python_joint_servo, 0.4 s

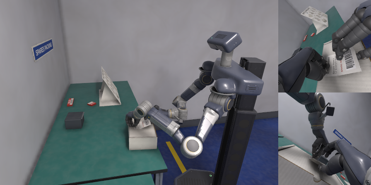R joints 8 37 -91 100 -52 -71 82, 472 125 943, 78 25 -57, 55 17 82, 29, tips 15 26 125, 24 69 125, 6 69 125, -10 40 66, -21 39 60. L joints 49 58 -63 88 75 -71 -28, 552 157 918, 9 -12 -99, -60 79 -15, 0, tips 13 -43 121, 23 -50 126, 3 -50 124, -13 -51 121, -28 -53 109. Torso joints 533. Base. Camera 370 1151 1552, 14 -92 -38, -99 -16 1
right.servo_j([0.145, 0.642, -1.584, 1.752, -0.914, -1.239, 1.437])
right.gripper.move(0.029)
right.move_thumb(0.015, 0.026, 0.125)
right.move_index(0.024, 0.069, 0.125)
right.move_middle(0.006, 0.069, 0.125)
right.move_ring(-0.010, 0.040, 0.066)
right.move_little(-0.021, 0.039, 0.060)
left.servo_j([0.847, 1.016, -1.102, 1.537, 1.313, -1.233, -0.485])
left.gripper.move(0.000)
left.move_thumb(0.013, -0.043, 0.121)
left.move_index(0.023, -0.050, 0.126)
left.move_middle(0.003, -0.050, 0.124)
left.move_ring(-0.013, -0.051, 0.121)
left.move_little(-0.028, -0.053, 0.109)
torso.move(0.533)
base.move(0.000, 0.000, 0.000)

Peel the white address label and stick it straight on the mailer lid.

right.servo_j([0.254, 0.668, -1.537, 2.021, -0.669, -1.364, 1.178])
right.move_thumb(0.014, 0.025, 0.124)
left.servo_j([0.838, 1.053, -1.081, 1.546, 1.330, -1.261, -0.454])
left.move_index(0.023, -0.051, 0.126)
left.move_middle(0.002, -0.052, 0.126)
